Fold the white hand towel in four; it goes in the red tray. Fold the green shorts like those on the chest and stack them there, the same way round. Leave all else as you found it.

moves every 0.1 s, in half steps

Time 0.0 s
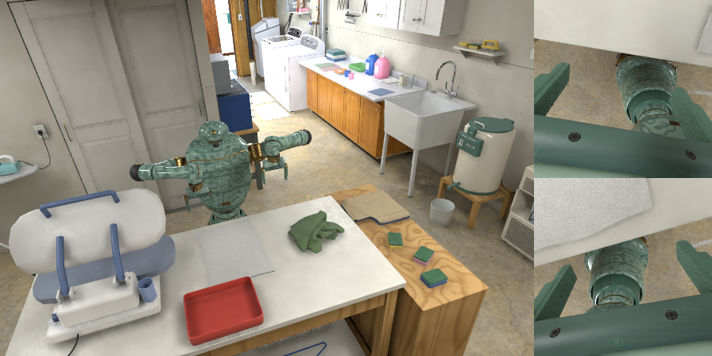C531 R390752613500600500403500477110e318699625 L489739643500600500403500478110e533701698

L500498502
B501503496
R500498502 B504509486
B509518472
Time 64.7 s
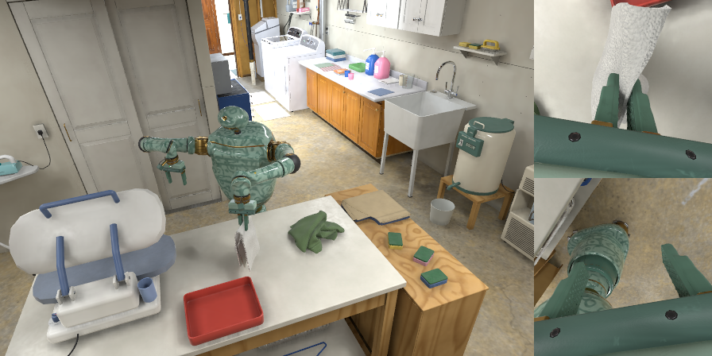C531 R358729642500600500405500532080e309692694 L453732537496598480402500520010e509686596

L514498504 B502497497
L518498505 B503496496
L520500505500496500500 B503496495
L527500506 B504495494
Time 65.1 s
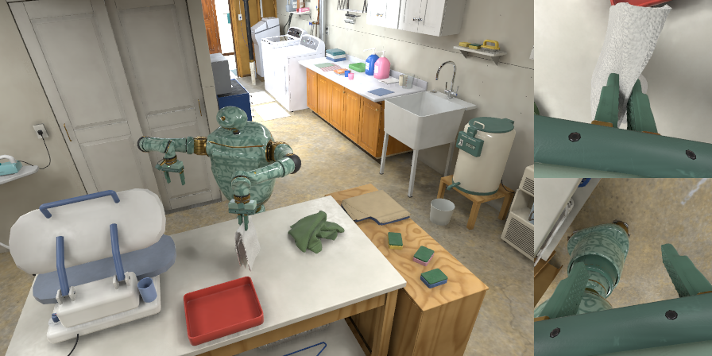C531 R355729643500600500406500533080e307692695 L453732536496598480402500520010e509686595

L533498507500496500500 B505493494
L537498507 B506492493
L541500510500494498500 B507491491
L547498511 B507491490
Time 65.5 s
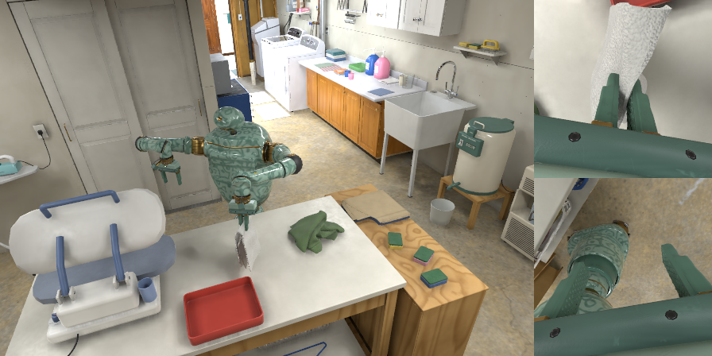C531 R350729644500600500406500535080e303692696 L453733536496598479402500520010e511687594

L549498511500494500500 B507490490
L553498512502494500500 B508489489
L557500512502494500500 B509488488
L557500512500494500500 B509488487
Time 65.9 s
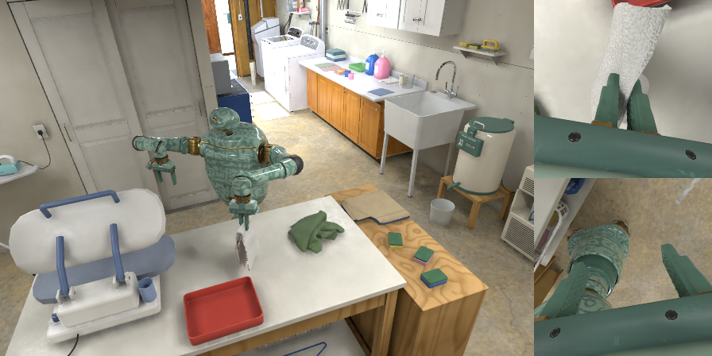C531 R343729645500600500407500538080e298692699 L453732537495598480402500520010e512687593

L561500513500492500500 B510487487
L563498515500492500500 B510487487
L565498513500492498500 B510486486
L565498513502494498500 B510486486
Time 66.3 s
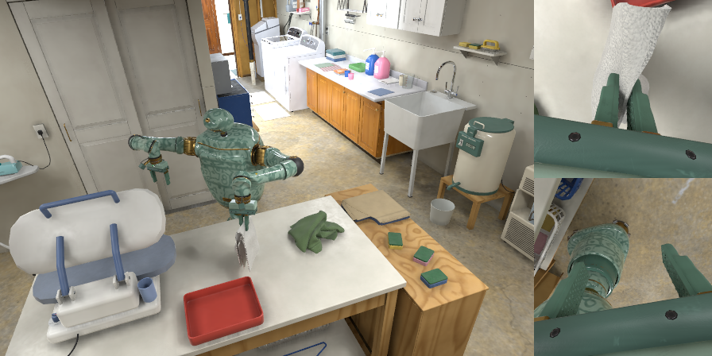C531 R334729647500600500409500542080e291692703 L453733536496598479402500520010e512689593

L564498515502494500500 B510487486
L564500515500492500500 B510487486
L567500514500492500500 B510486486
L563498513500492500500 B510486487
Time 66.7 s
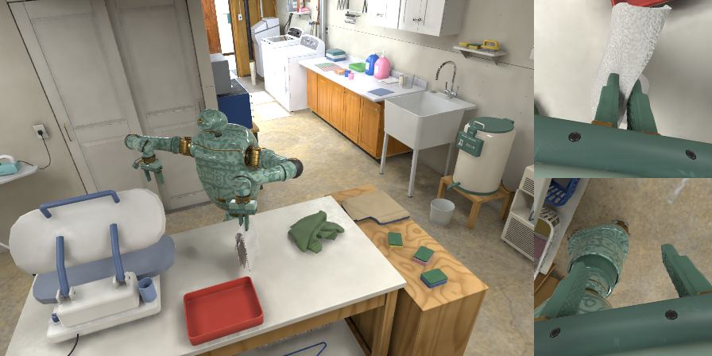C531 R324729650500600500411500545080e284692708 L453733537495598480402499520010e511691593

L561498513 B510487487
L561500513500494498500 B510487487
L561500513502494498500 B509487487
L557498512502494500500 B509488488
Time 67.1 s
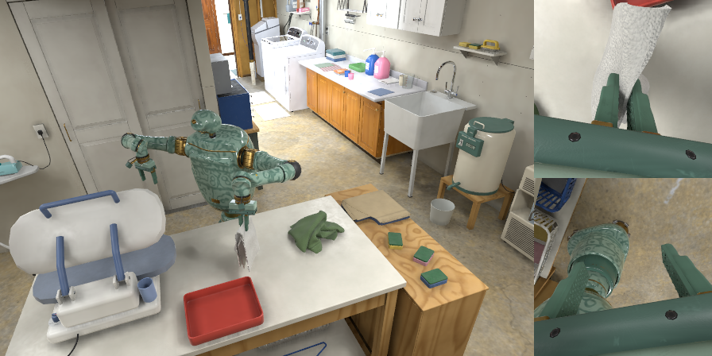C531 R316729652500600500413500549080e277692712 L453733536496598480402500520010e509695594

L553498512500494500500 B509489489
L549500511500494500500 B508490489
L547500509500494500500 B507490490
L543498510500494500500 B507491491
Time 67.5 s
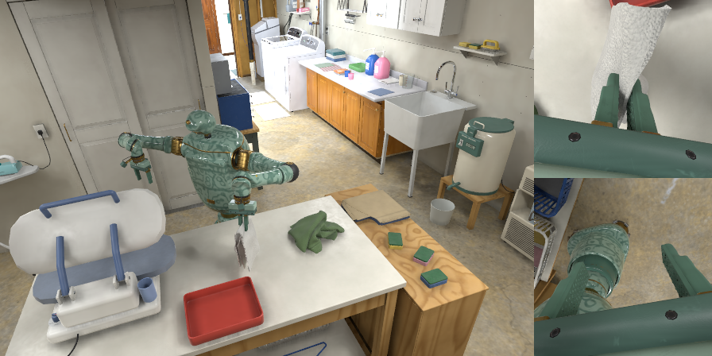C531 R309729655500600500414500551080e272692715 L453732536495598480402499520010e506698596

L537498509 B506492492
L531500506500496498500 B505493493
L530500504500496500500 B504494494
L523498505500496500500 B504495495
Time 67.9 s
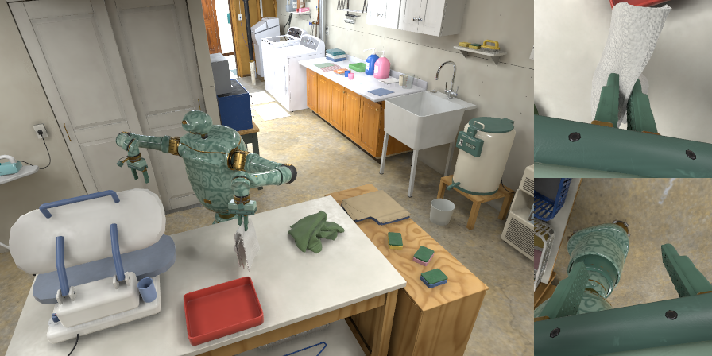C531 R304729657500600500415500553080e269692718 L452732536496598480402500521010e504700597

L518500505 B503496496
L512500502 B502498497
hold
L508498503 B501499499
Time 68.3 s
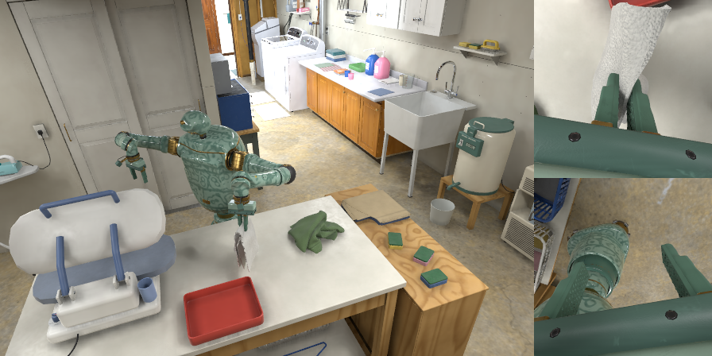C531 R302729658500600500416500554080e268692719 L452732536496598480402500521010e503701597

L507498505500496500500
L509498505 B502499498
L515500506 B503498497
L519500507500498500500 B504497496
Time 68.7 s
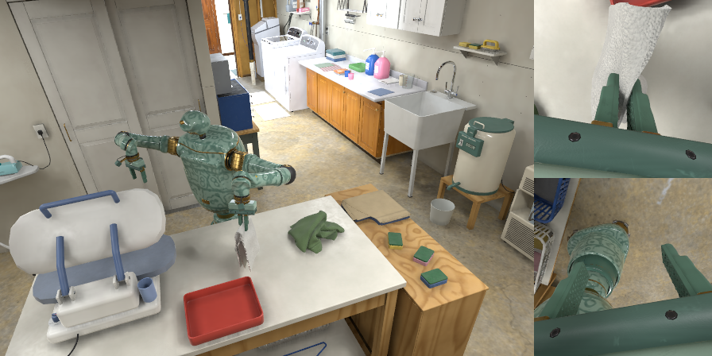C531 R301729658500600500416500554080e267692719 L453732537496598480402500520010e503702597

L523498509500496500500 B505496495
L529498512 B507496494
L532498515500496500500 B508495493
L538500516500494500500 B509495491
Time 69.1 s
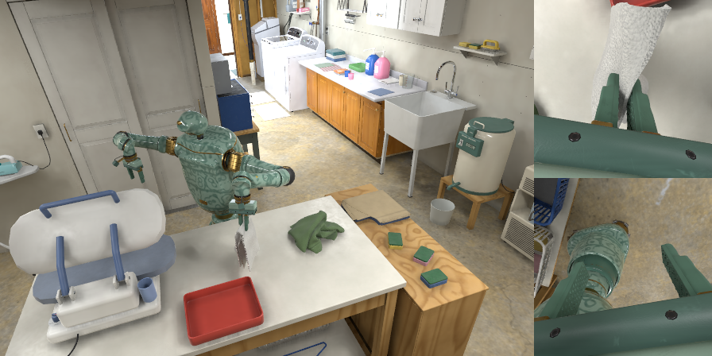C531 R297729658500600500417500556080e264692721 L453732537495598480402500520010e501704598

L542500518 B510494490
L544498518500494500500 B510493490
L548498519500494500500 B511492490
L551500521500494498500 B512492489
